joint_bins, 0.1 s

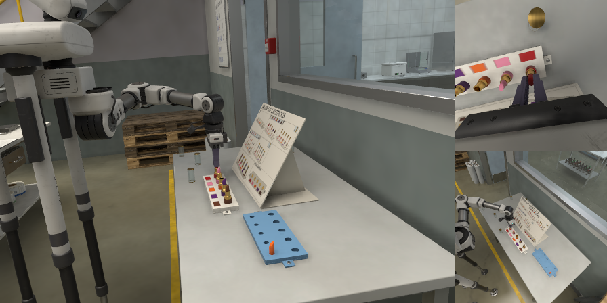R joints -76 98 92 124 85 85 132, 626 100 74, -1 2 -100, 1 100 2, 11. Torso joints 651. Base. Camera 479 -1170 459, 14 95 -26, 98 -17 -7

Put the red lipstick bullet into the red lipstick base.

128 128 129 128 129 128 128 21 128 128 128 128
